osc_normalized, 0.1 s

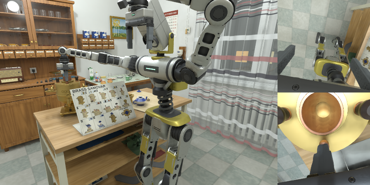R 394 -628 292, 1 0 -100, -99 13 0, 0. L 307 148 528, 0 0 -100, 0 -100 0, 110. Base. Camera 711 666 524, -59 -76 -27, -79 61 -1

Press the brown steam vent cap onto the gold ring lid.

[0.000, 0.000, 0.000, 0.000, 0.000, 0.000, 1.00, 0.000, 0.000, 0.000, 0.000, 0.000, 0.000, -1.00, 0.000, 0.000, 0.000]
